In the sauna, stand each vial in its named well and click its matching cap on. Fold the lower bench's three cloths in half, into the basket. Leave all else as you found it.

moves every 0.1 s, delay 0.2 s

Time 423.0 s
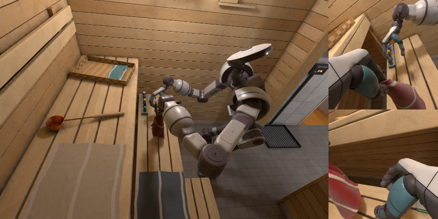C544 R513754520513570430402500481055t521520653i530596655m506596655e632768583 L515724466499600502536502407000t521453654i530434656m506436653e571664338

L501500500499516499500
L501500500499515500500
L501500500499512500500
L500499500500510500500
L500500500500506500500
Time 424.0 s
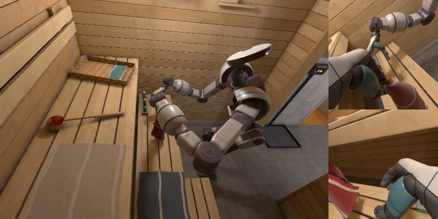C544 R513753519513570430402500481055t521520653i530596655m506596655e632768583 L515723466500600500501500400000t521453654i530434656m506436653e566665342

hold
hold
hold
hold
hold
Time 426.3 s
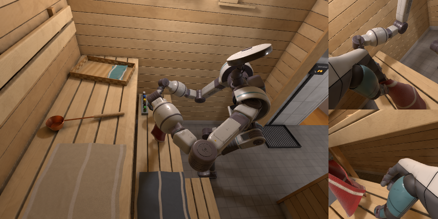C544 R511755511529564429407501464055t521520653i530596655m506596655e623767580 L518723466500600501467501406000t521453654i530434656m506436653e562668347

R497502490498494499500 L503499501499513500500
R497503489497494499500 L503500500500513500500
R497504489497494499500 L503500500500512500500
R497502489498493498500 L503499500500512500500
R497502489498493499500 L503499500500512499500
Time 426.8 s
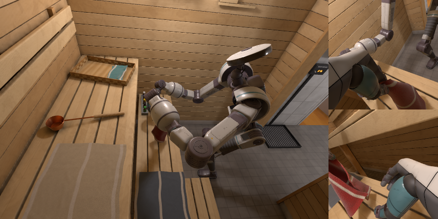C544 R510757505538560430411501454055t521520653i530596655m506596655e617766576 L519723466500600500447500415000t521453654i530434656m506436653e558668351

R497503489498494499500 L502499500500512499500e493498508
R497503489498494499500 L502500501499513500500
R497503489498494498500 L503499501499513500500
R497504490497494498500 L503500500500512500500
R496503489497494499500 L503500500500512500500
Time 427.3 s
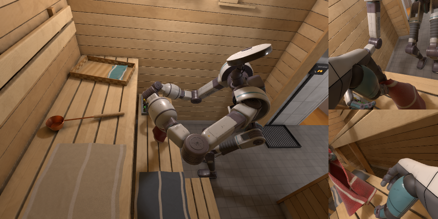C544 R509758500548556433418502443055t521520653i530596655m506596655e610764573 L520722466500600500429500429000t521453654i530434656m506436653e554668356

R497502488498494499500 L503500500500512500500
R498503488498494499500 L503499500500513500500
R497503490498494499500 L502499500499513500500e493497509
R497503490498494499500 L502499501499512500500
R497502491498494499500 L502499501500510500500
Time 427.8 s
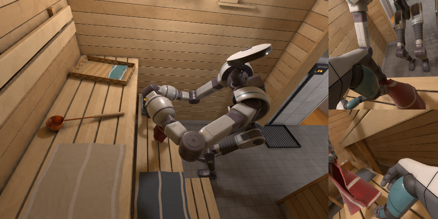C544 R508759494556552436424500435055t521520653i530596655m506596655e604762568 L522722466500600500415500447000t521453654i530434656m506436653e551669360

R498502492498495499500 L502500500500508500500
R499501494 L502500500499506500500
R500501497500499499500
L501500500500501500500
hold
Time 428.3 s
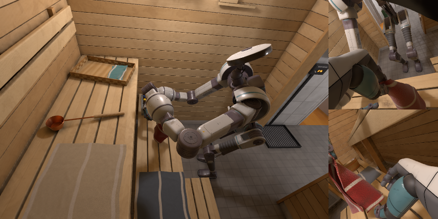C544 R507760491561550439429500429055t521520653i530596655m506596655e600761565 L523722467500600500409500458000t521453654i530434656m506436653e549669363

hold
hold
hold
hold
hold
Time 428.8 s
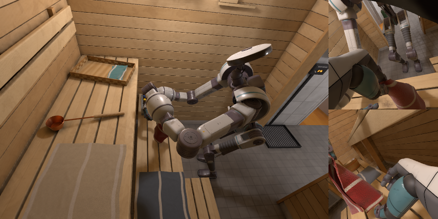C544 R507760491561550439429500429055t521520653i530596655m506596655e600761565 L523722466500600500409500458000t521453654i530434656m506436653e549669363

hold
hold
hold
hold
hold
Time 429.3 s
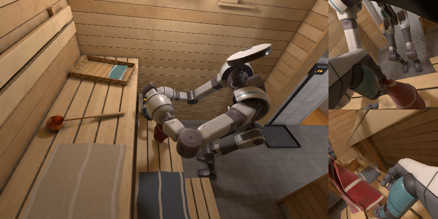C544 R507760491561550439429500429055t521520653i530596655m506596655e600761565 L523722466500600500409500458000t521453654i530434656m506436653e549669363

hold
hold
hold
hold
hold
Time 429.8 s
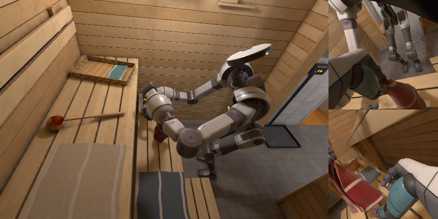C544 R507760491561550439429500429055t521520653i530596655m506596655e600761565 L523722466500600500409500458000t521453654i530434656m506436653e549669363

hold
hold
hold
hold
hold
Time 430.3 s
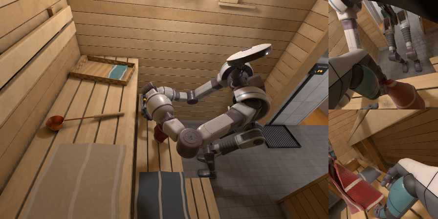C544 R507760491561550439429500429055t521520653i530596655m506596655e600761565 L523722466500600500409500458000t521453654i530434656m506436653e549669363

hold
hold
hold
hold
hold
hold
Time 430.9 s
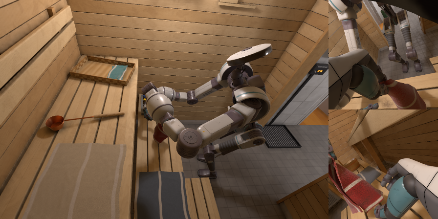C544 R507760491561550439429500429055t521520653i530596655m506596655e600761565 L523722466500600500409500458000t521453654i530434656m506436653e549669363

hold
hold
hold
hold
hold
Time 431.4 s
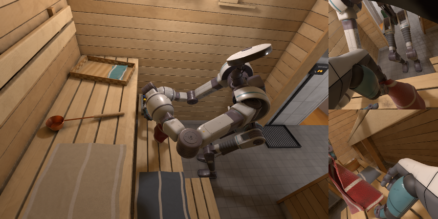C544 R507760491561550439429500429055t521520653i530596655m506596655e600761565 L523722466500600500409500458000t521453654i530434656m506436653e549669363

R503500499499500500500t500503500i499497500m500497500
R506500499498500498500t500506500i499494500m500495500
R511501499497500497500m500495500
R514501499496501496500t500504500i500494500m500495500
R515502498495501496500t500504500i500495500m500495500
R515501498495501495500
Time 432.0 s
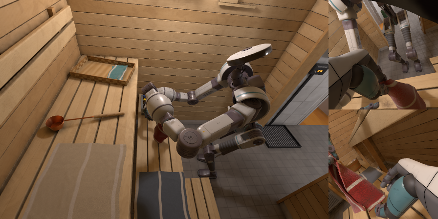C544 R510760491563546437429500429045t521525653i529590655m506591655e603763565 L523722466500600500409500458000t521453654i530434656m506436653e549669363

R515501498495500495500t500499500m500499500
R515501499496500495500t500503499i500497499m500499499
R515502498496501495500t500501500i501500500m500499500
R515501498495501496500t500501500i500499500
R516502496496501497500t500503500i500498500m500499500e515506503
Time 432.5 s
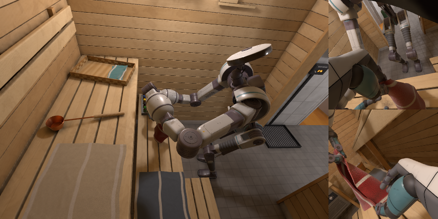C544 R518760489565536433428500430037t521528653i529585654m506586654e611767563 L523722466500600500409500458000t521453654i530434656m506436653e549669363

R515502494497500497500t500501500i500501500m500501500e513502511
R514504492m500501500e511502510
R512505490499500499500
R512506488
R512505487
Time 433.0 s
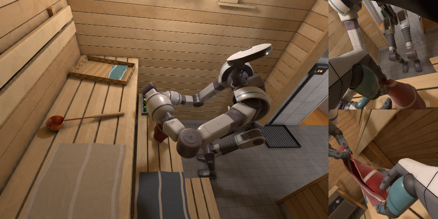C544 R526761486566529431427500431036t521530653i530586655m506587654e618770566 L523722466500600500409500458000t521453654i530434656m506436653e549669363

R512505487
R512505488
R509504491
R505502495
hold
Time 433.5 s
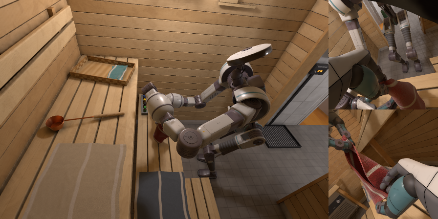C544 R532764480566529430427500431036t521530653i530586655m506587654e623772563 L523722466500600500409500458000t521453654i530434656m506436653e549669363

hold
hold
hold
hold
hold
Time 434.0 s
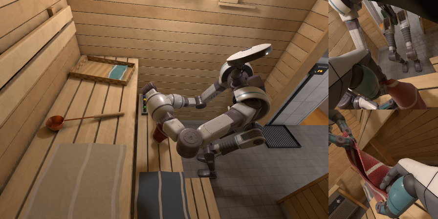C544 R532764479566529430427500431036t521530653i530586655m506587654e623772563 L523722466500600500409500458000t521453654i530434656m506436653e549669363

hold
hold
hold
hold
hold
